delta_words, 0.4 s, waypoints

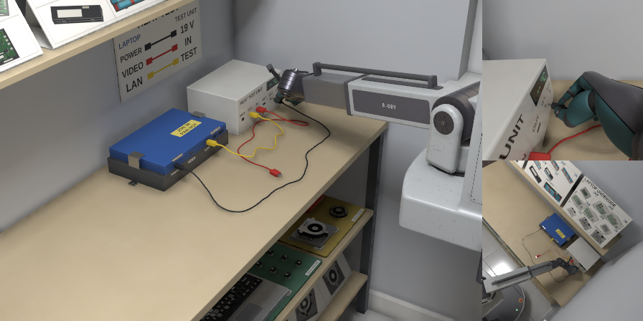R 108 1015 2126, -47 74 47, 71 0 71, 0, tips 16 38 122, 16 59 122, 7 32 70, -8 29 64, -17 31 56. Base. Camera 1074, -1 51 86, 100 2 0

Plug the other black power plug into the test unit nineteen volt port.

R right 3 near 8 ccw 11t501518492i503482494m500500500r500500499l500499501
